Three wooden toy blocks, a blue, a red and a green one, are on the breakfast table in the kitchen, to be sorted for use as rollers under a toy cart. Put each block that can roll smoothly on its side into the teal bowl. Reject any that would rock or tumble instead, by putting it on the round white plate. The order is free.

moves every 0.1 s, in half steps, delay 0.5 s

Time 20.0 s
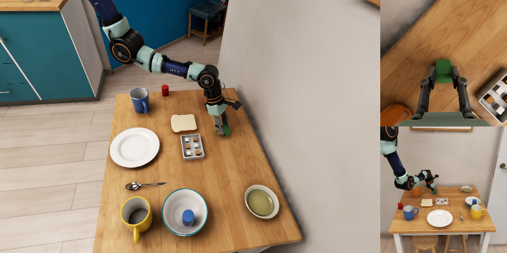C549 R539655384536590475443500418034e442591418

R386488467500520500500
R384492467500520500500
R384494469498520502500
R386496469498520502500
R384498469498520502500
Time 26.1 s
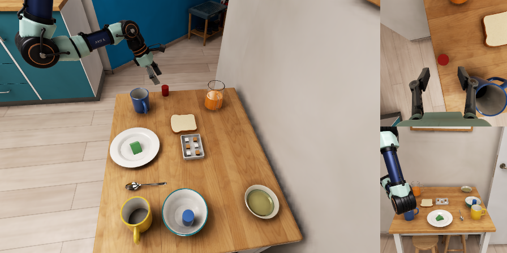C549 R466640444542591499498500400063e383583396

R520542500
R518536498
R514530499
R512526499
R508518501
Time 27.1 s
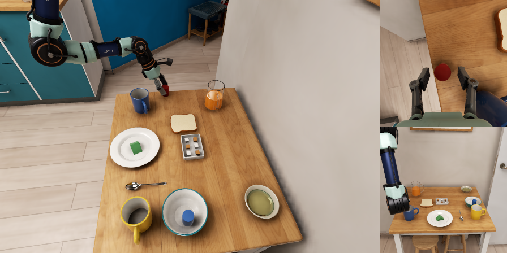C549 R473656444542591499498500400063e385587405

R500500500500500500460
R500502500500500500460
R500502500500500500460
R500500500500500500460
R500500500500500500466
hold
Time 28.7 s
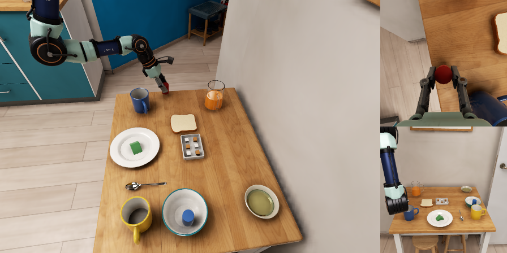C549 R474650442542591499498500400033e383586406

R523476387496526500500
R521480389496526500500
R519482388498526500500
R521484385498526500500
R521488385498524500500
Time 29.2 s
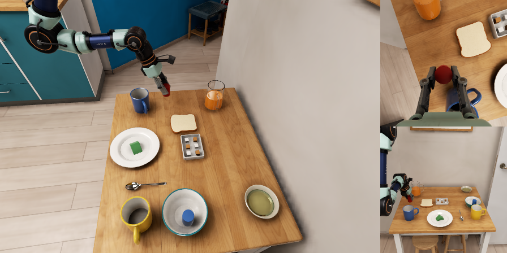C549 R478638418542590493482501402033e377586428

R521490385498524502500
R519492388498526502500
R519492388498526502500
R519492388498524500500
R519494386498524500500
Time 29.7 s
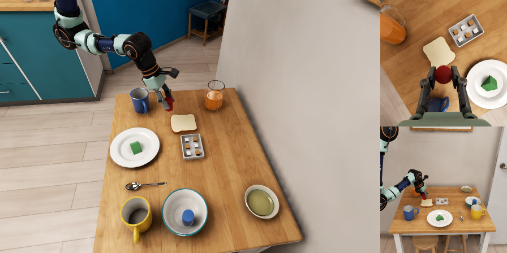C549 R483634389540590484461501408033e395591438

R519496388498526500500
R521498385498526502500
R521498387498524502500
R521498385498524500500
R519500390498524500500
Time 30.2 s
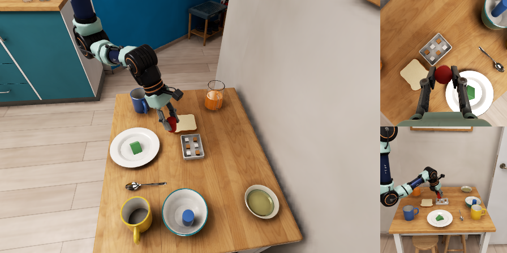C549 R488632361535590476443501418033e414595428

R519502386498526500500
R521504387500524500500
R520506392500520500500
R517510406498514500500
R513512424498510500500
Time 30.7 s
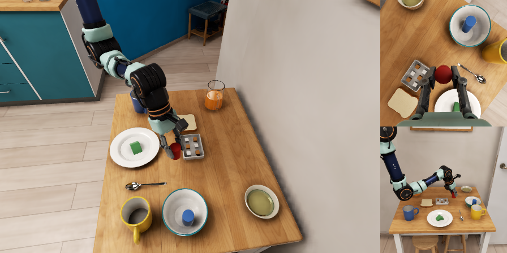C549 R493632332529591469427500432033e429593409

R509516447
R507516467
R503512486
hold
hold
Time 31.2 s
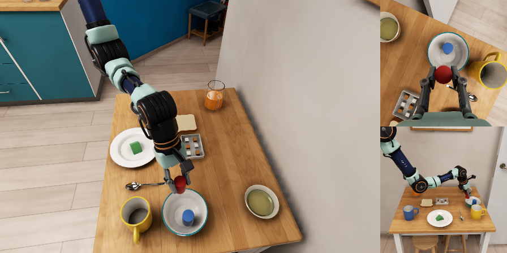C549 R497635307523591465417500444033e440585390

hold
R502522498
R501542494
R499550494
R500548496
R500544500
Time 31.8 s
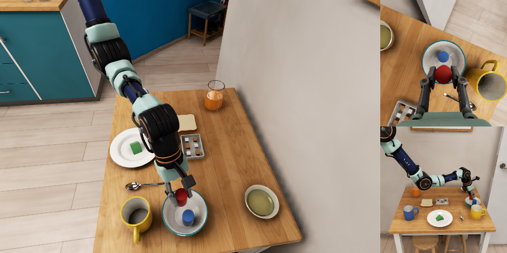C549 R498637302523591465417500444033e442583387

R500538500
R500532500
R500526500
R500518500
R500514500
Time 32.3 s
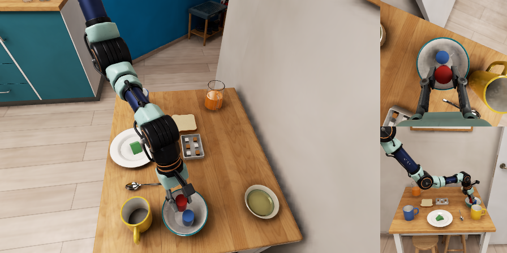C549 R498647301523591465417500444033e443581385

R500508500
R500502500500500500514
hold
hold
hold
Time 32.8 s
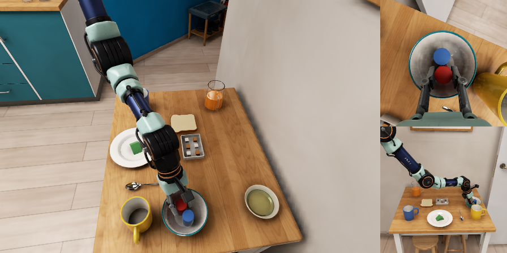C549 R498654301523591465417500444033e444580383

hold
hold
R498478502
R497454506
R493430511
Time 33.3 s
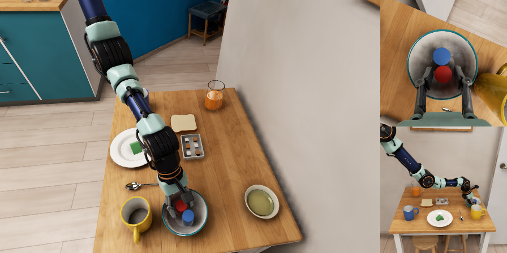C549 R498655301523591465417500444047e444580383

R491418515500500500540
R489410515500500500540
R490412517500500500540
R489424515500500500540
R491438513502500500530
R493456509
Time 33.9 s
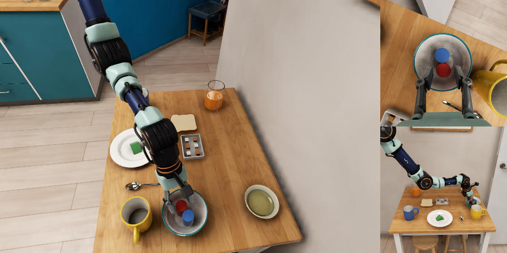C549 R497644303523590465417500444048e441583388

R497470506
R498484504
hold
hold
hold
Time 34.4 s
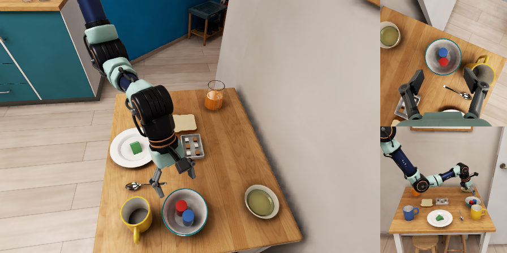C549 R494625307524590464417500444096e439585391

hold
hold
hold
hold
hold
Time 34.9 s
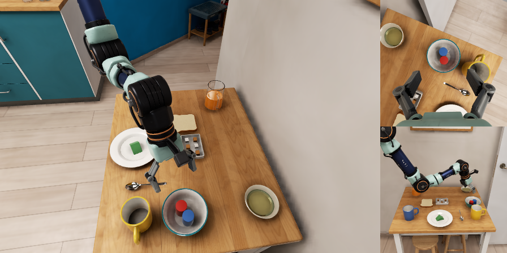C549 R494622308524591465417500444096e439585391

hold
hold
hold
hold
hold
